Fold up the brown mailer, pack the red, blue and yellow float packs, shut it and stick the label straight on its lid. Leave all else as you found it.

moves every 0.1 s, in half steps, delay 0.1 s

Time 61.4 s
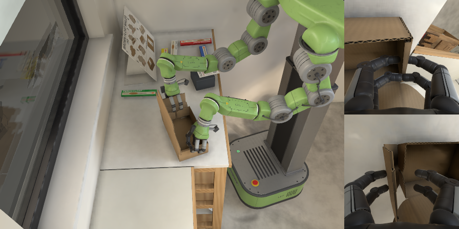C549 R483799520508596474531473409054t518464633i518534634m482534634r482463635e546762563 L502807463465588468533479408006t519512631i518490631m482495622r482508622e598769485

R511490451t500499503i500502503m500502503r500500503
R501468484502500500500r500501502
R491444517504500501500t500502501r500502500
R481450549t500502500r500503499
R472468574500500498500t500501500
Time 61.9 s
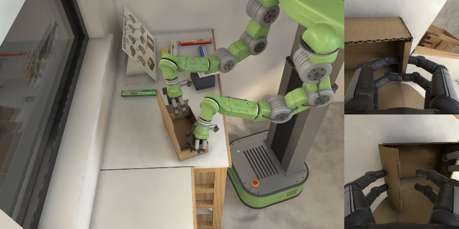C549 R485789516507597476531475408057t518463636i518536636m482536637r482463637e545756562 L502807463465588468532479408006t519512631i518490631m482495622r482508622e598769485

R466488587496500497500
R463504591496500497500
R465512593496500497500
R465512593494500497500
R465516591492500497500
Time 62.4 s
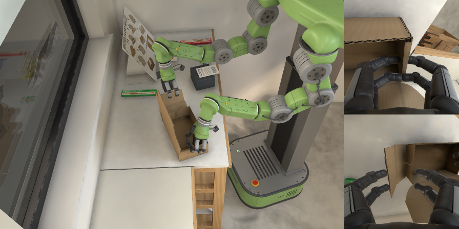C549 R477787538509596472530471409056t518464636i518536637m482536637r482464637e542753570 L502807463465588468533479408006t519512631i518490631m482495622r482508622e598769485

R466524587492500497500e484480542 Le494506499
R471546572491500496500e487494536
R479564549491500496500
R488566522492500499500
R495554503496500499500
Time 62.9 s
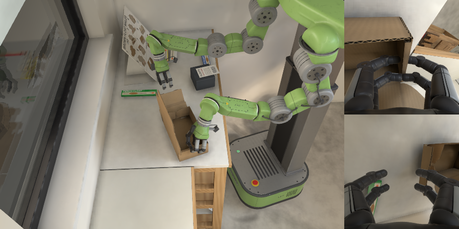C549 R470798560513592463529461413056t518464636i518536637m482536637r482464637e537754582 L502807463465588468533479408006t519512631i518490631m482495622r482508622e598770485

R499534496
R499512496500502500500
hold
hold
R506506469502500500500t500502498i500497496m500498496r500502496
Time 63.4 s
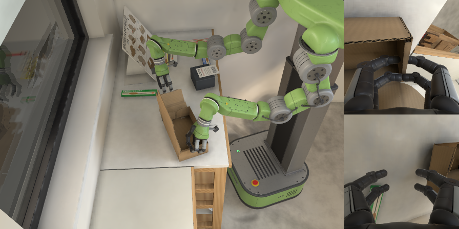C549 R470804560513591461529459413056t518464636i518536637m482536637r482464637e538757582 L502807463465588468533479408006t519512631i518490631m482495622r482508622e598770485

R515508440504500501500t500504498i500497499m500497499r500503499
R519502428t500509498i500488497m500488497r500512497
R519490428500498500500t500501498i500499498m500499498r500501498
R519480430494498497500t500502500i500493497m500493497r500507497
R516474434491500496500t500507498i500488494m500488494r500512494
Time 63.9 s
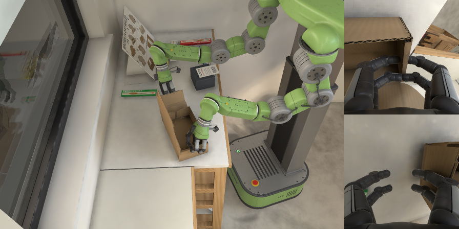C549 R475804547512592463529461413042t518470634i518528633m482528634r482472633e542760576 L502807463465588468533479408006t519512631i518490631m482495622r482508622e598770485

R518480434489500496500t500511495i500484492m500484492r500516492
R521490431487500496500t500495499i500509501m500510501r500491501
R521500431489500496500m500517504
R519508432491500496500m500520505r500486504
R515518440m500513502
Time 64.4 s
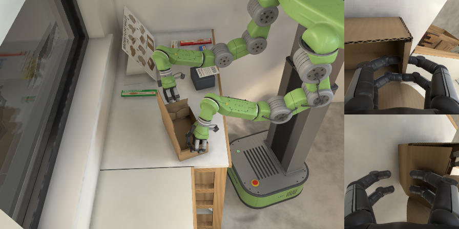C549 R481799526515587454528451417045t518468632i518530631m482531632r482470631e544763570 L502807463465588468533479408006t519512631i518490631m482495622r482508622e597770485

R511524451t500502498i500497499m500501499r500503499
R508524465503502507500t500503499i500500499m500499500r500500499
R507524475508506514500t500505499i500494498m500489497r500507497
R503522486511508520500t500510496i500487495m500480492r500516493
R497518495510510524500t500513495i500482494m500477491r500520492
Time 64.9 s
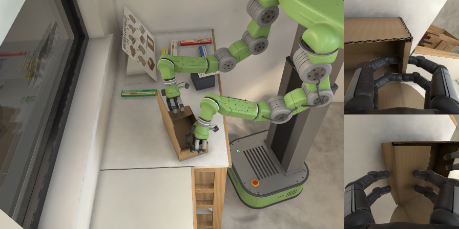C549 R484803517511588454528453416042t518470631i518528629m482532631r482470630e548766568 L502807463465588468533479408006t519512631i518490631m482495622r482508622e598770485

R496514499509510528500t500509497i500487497m500488497r500513496
R498510498506510532500t500503501i500498502m500501503r500505500
R499508496505512538500t500498502i500505504m500509505r500498502
R498510498505514542500
R498508502504512543500i500504502
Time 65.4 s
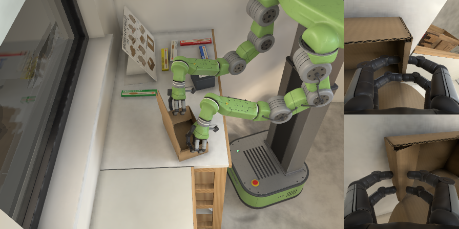C549 R483805517477589462531470410029t518476629i518521628m482519628r482480629e566776570 L502807463465588468533479408006t519512631i518490631m482495622r482508622e597770485

R499504504504510545500t500506500i500495500m500496500r500504500
R499502506504510545500t500506500i500493499
R497500506502510545500
R497498504503506539500t500504499i500493498m500497500r500504499
R497498504503504529500t500504499i500493498m500497500r500505499
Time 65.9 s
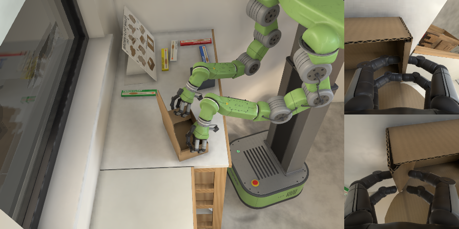C549 R483805519443575468532484407025t518479630i518520629m482517628r482482629e581782576 L502807463465588468533479408006t519512631i518490631m482495622r482508622e597770485

R496500501503502517500t500505498i500493497m500496498r500505498
R494502501502502509500t500506498i500491497m500495498r500506498
Rt500506498i500490496m500494498r500506498
R494504501502500500500t500506498i500490496m500495499r500505498
R494504501504500501500t500507498i500489496m500495499r500505499
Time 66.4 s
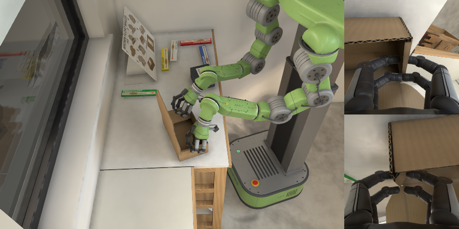C549 R482804519431566470532490406015t518484629i518515628m482510626r482490627e586783579 L502807463465588468533479408006t519512631i518490631m482495622r482508622e597770485

Rt500507498i500489496m500495499r500505499
R496504499502500500500t500507498i500488495m500494499r500506499
R494506501504500499500t500508497i500486494m500494498r500506498
R494512501506498491500t500510496i500484492m500493497r500508497
R492518499507498485500i500483491m500492496r500509496
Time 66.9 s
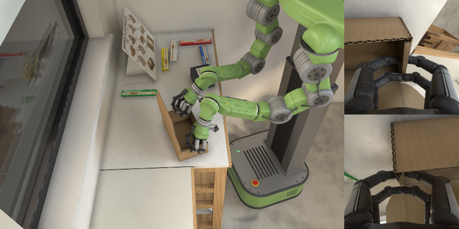C549 R482804520432567472532493405011t518487630i518514630m482506627r482494627e585783578 L501806463465588468533480408006t519512631i518490631m482495622r482508622e597770485

R492524499513500482500t500510495i500482490m500491495r500509495
R492528499520502481500i500481489m500490494r500510494
R492532497524502480500i500480488m500490495
R492536497528500481500t500511493i500481489m500489495r500510496e465480471 Le498506500
R494538497528500481500i500480488r500511497
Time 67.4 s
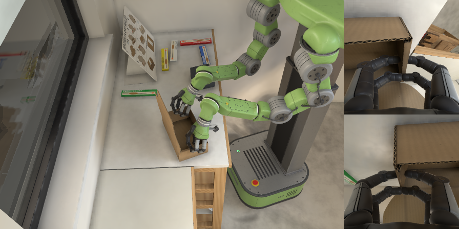C549 R482805520441578481530500405009t518488630i518513630m482506625r482494624e578780573 L502806463464588468533480408006t519512631i518490631m482495622r482508622e597770485

R494542497530502479500t500513492i500480487m500488496r500513497
R492546497531502477500i500480486m500487496
R492546497528502479500
R492548497528502483500t500514491i500480486m500486497r500514498
R494548499525502486500t500515490i500479484m500485497r500515498
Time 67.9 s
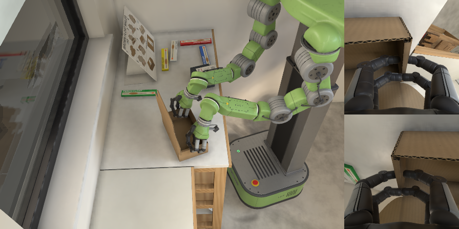C549 R482806520451587502530519407006t518489630i518510631m482506622r482493622e569774565 L502806463464588468533480408006t519512631i518490631m482495622r482508622e597771485

R494548499516502489500
Rt500516488i500477482m500485496r500518497
hold
L501538496
R494546501t500513491i500481487m500489497r500514498 L501536496501500492500t500488492i500517488m500511497r500487497
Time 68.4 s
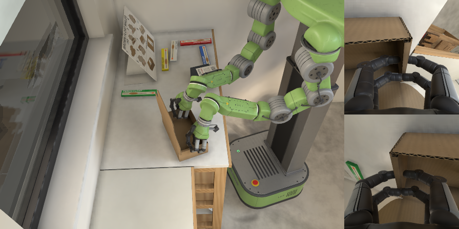C549 R482807520452587510529527408006t518488631i518510631m482505622r482492621e566773561 L502806463464588468533480408006t519512631i518490631m482495622r482508622e597771485

R494540499506500491500t500505497i500493496m500495499r500506499 L500532498t500496497i500506496m500504499r500495499
R496532499503500492500t500499500i500501500m500499500r500501500 L500524498501500494500t500501500i500499500m500501500r500499500
R496522499503500494500t500499500m500501501r500501501 L500518498t500501500m500499500r500501500
R498512500502500498500t500499500i500503501m500502502r500500502 L500508500501500496500t500501500i500497500m500498501r500501501
R498502500500500500500t500498500i500504501m500503502r500499504 L500500500500500500500t500502500m500497502r500502502
